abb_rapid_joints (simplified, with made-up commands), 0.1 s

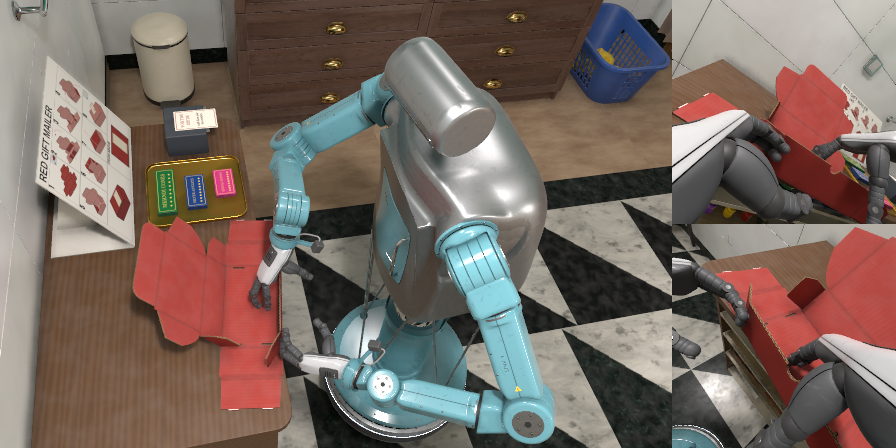R joints 58 14 -69 112 42 -92 68, 381 41 41, -38 11 -92, 89 31 -33, 96, tips 15 -12 123, 21 106 124, 1 121 121. L joints -20 44 -13 121 132 -12 -19, 368 150 51, 17 -97 -16, -98 -18 4, 55, tips 15 -11 124, 21 -82 125, 4 -81 125. Torso joints 260. Base. Camera 534 763 1234, -20 -59 -78, -97 22 8
T_ROB_R: MoveAbsJ [58.1,14.4,-68.6,111.8,42.5,-92.4,67.8], v10, fine, tool0;
T_ROB_R: g_MoveTo 96.0;
T_ROB_R: Set_thumb [15.2,-12.4,122.9];
T_ROB_R: Set_index [20.9,105.9,124.2];
T_ROB_R: Set_middle [1.2,121.0,121.4];
T_ROB_L: MoveAbsJ [-20.1,44.3,-12.8,121.2,132.3,-12.4,-18.7], v10, fine, tool0;
T_ROB_L: g_MoveTo 55.3;
T_ROB_L: Set_thumb [15.3,-11.1,124.2];
T_ROB_L: Set_index [20.8,-81.8,125.4];
T_ROB_L: Set_middle [4.2,-81.0,124.6];
Set_torso [260.4];
Set_base [0.0,0.0,0.0];

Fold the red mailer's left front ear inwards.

T_ROB_R: MoveAbsJ [57.6,13.9,-68.6,109.3,44.8,-91.8,66.3], v100, fine, tool0;
T_ROB_R: Set_thumb [15.2,-12.4,123.3];
T_ROB_R: Set_index [20.8,105.9,124.3];
T_ROB_R: Set_middle [4.3,122.0,122.4];
T_ROB_L: MoveAbsJ [-15.6,45.8,-18.6,121.1,130.5,-11.9,-17.1], v300, fine, tool0;
T_ROB_L: g_MoveTo 56.7;
T_ROB_L: Set_thumb [14.6,-11.6,124.2];
T_ROB_L: Set_index [21.4,-82.7,124.6];
T_ROB_L: Set_middle [4.5,-82.7,125.0];
Set_base [0.0,-0.3,0.0];
